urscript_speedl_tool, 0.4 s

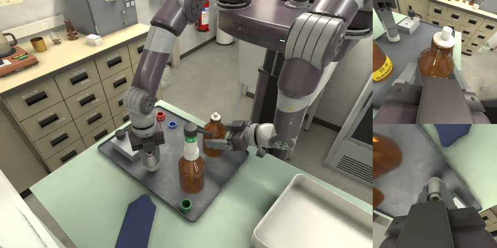R -131 573 481, -1 100 -1, -95 -1 -32, 31. L 78 555 561, -78 42 46, 50 0 86, 77. Base. Camera 633, -2 67 74, 100 3 0

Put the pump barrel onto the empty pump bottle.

speedl(in_tool([-0.002, -0.061, -0.112, 0.00, 0.00, -0.64]), a=5) # right
rq_move(178) # right
speedl(in_tool([0.000, 0.000, 0.000, 0.00, 0.00, 0.00]), a=5) # left
rq_move(61) # left
set_base([0.000, 0.000, 0.000])
